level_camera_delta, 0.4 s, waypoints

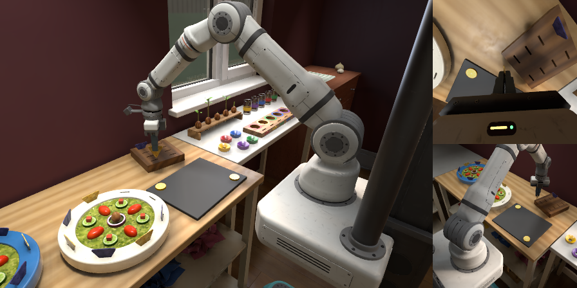R -219 494 928, 0 100 0, -6 0 100, 2. Base. Camera 1406, 1 45 89, 100 -3 0

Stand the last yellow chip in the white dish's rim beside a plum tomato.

R518499360500552500504 B500500500
